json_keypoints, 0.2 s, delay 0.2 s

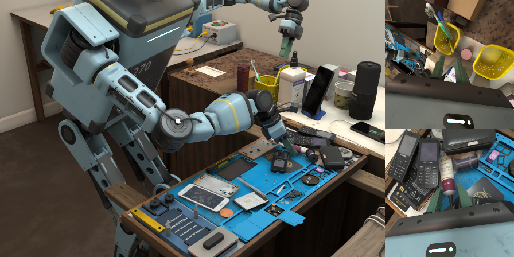R 572 112 782, 49 31 -82, 53 -85 0, 36. L 388 492 952, 0 -47 -88, 15 87 -47, 26. Base. Camera 945 -1145 1535, -45 76 -47, 86 51 0
{"right": {"points": [513.2, 74.6, 879.9, 556.7, 135.5, 782.0, 586.6, 88.1, 781.8]}, "left": {"points": [388.5, 548.9, 1058.0, 391.4, 512.2, 941.5, 384.7, 472.3, 962.9]}, "base": [0.0, 0.0, 0.000]}

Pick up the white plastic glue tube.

{"right": {"points": [514.3, 75.3, 877.6, 559.4, 133.7, 779.7, 586.1, 91.4, 779.5]}, "left": {"points": [389.5, 582.8, 1128.8, 396.7, 541.7, 1013.6, 378.6, 502.8, 1036.7]}}
